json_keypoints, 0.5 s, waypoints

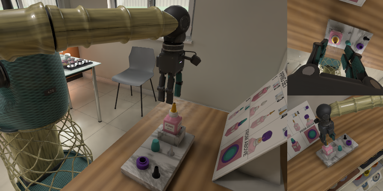R 777 87 213, 1 0 -100, -4 -100 0, 52. Camera 981 -427 488, -46 76 -46, 86 52 0
{"arm": {"points": [775.8, 87.1, 332.7, 778.0, 123.3, 212.9, 775.3, 51.7, 212.6]}}

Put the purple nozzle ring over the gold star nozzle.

{"arm": {"points": [771.0, 1.7, 321.7, 769.3, 37.5, 201.7, 775.1, -33.9, 201.7]}}
